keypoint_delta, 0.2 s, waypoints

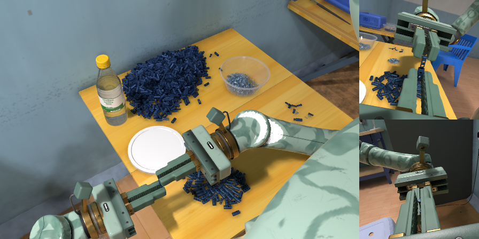R -39 563 334, -88 11 -47, -48 -3 88, 7. L -53 602 327, 88 0 47, 47 0 -88, 8. Camera 728, -1 76 65, 100 2 0

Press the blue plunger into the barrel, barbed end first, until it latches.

R502503499497502507503502497 L500501501496500506503500492
